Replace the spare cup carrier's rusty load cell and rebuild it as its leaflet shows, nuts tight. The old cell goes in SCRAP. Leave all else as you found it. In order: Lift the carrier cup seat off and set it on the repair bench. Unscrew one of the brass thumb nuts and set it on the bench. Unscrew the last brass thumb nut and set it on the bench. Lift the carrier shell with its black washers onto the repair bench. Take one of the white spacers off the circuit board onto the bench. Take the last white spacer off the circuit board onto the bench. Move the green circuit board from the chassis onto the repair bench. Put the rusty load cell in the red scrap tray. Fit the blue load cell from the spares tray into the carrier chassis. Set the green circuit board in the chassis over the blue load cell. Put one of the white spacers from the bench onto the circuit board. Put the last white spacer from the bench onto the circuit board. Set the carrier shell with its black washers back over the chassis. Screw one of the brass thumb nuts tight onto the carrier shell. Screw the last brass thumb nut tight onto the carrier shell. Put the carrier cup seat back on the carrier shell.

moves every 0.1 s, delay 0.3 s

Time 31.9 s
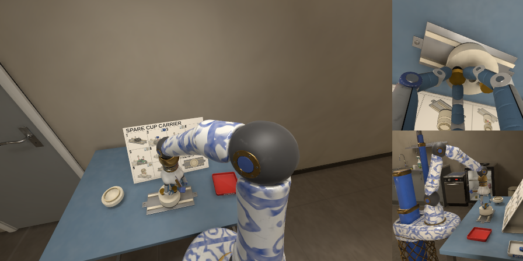C537 R476646335500600499401500485020t500482646i515509646m484509646e525539287

R500498500501445500500
R500498501500444500500
R500498501500445500500
R500498501500445500500t500510495i488491493m513491492
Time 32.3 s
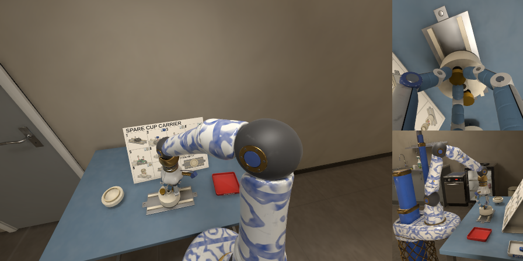C537 R476646335500600500447500415020t500482646i515509646m484509646e528540290

R500498500500444500500t500503499i496497498m505497498
R500498500500448501500t500499500i501500500m499500500
R500498500500468501500t500499500i501501500m499501500
Rt500498500i502500500m499501500
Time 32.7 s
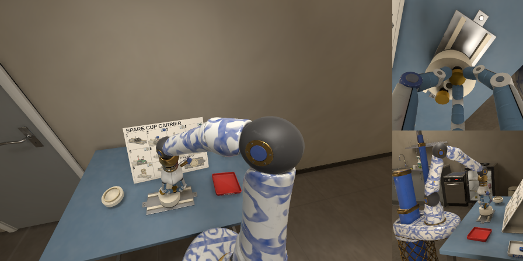C537 R476646335500600499530499404020t500482646i515509646m484509646e531541293

R500500500500499500500t500498500i502501500m499501500
R500500500t500496500i503501500m497502500
Rt500497500
Ri503502500
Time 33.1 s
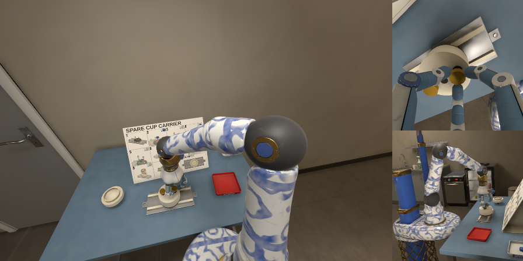C537 R476645335500600499564500423025t500479646i517510647m482511646e534541295

Rt500499500
Rt500499500i502501500m499501500
Rt500499500
Rt500499500
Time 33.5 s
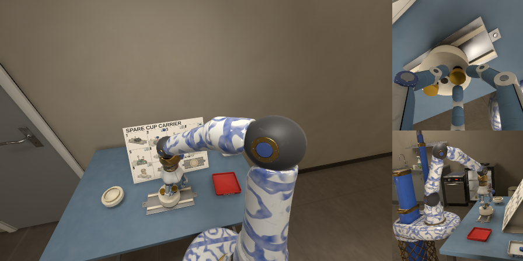C537 R476645335500600499564500423032t500476646i520512647m479512646e534541295

Rm499500500
R500500500
R500501500500513500500
R500501500500535500500
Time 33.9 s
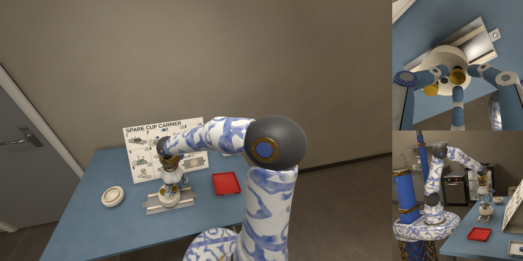C537 R476645335500600499564500423034t500475646i521512647m479513646e534541295

R500500500500550500500
R500499500500555500500
R500499500500556500500
R500500500500555500500
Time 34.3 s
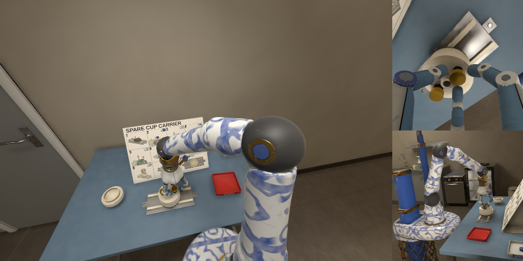C537 R476646335500600499532500405034t500475646i522512647m478513646e532541294

R500500500499556500500
R500500500499556500500
R500500500500555499500
R500500500500555499500
